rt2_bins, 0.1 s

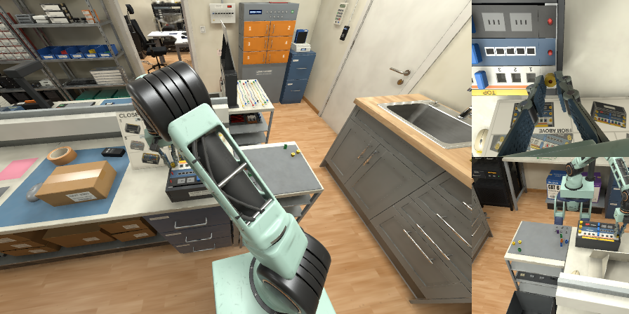R 528 306 138, 0 0 -100, -19 98 0, 18. Base. Camera -1 118 676, 67 -14 -72, -21 -98 0

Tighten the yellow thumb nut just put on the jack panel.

0 128 128 128 128 127 83 255 128 128 128
